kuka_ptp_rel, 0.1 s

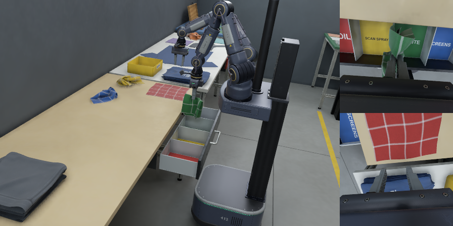R joints 10 39 13 86 -33 60 -73, 530 -245 982, 0 -1 -100, 100 1 0, 41. L joints -46 41 -38 132 13 19 3, 317 134 906, 0 0 -100, 2 -100 0, 3. Torso joints 579. Base. Camera -50 1929 1633, 25 -87 -42, -95 -31 8

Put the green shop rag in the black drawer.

L: PTP_REL {A1 1.19, A2 1.19, A3 1.39, A4 0.66, A5 1.09, A6 -2.10, A7 -0.73}
L: GRIP(0.0)
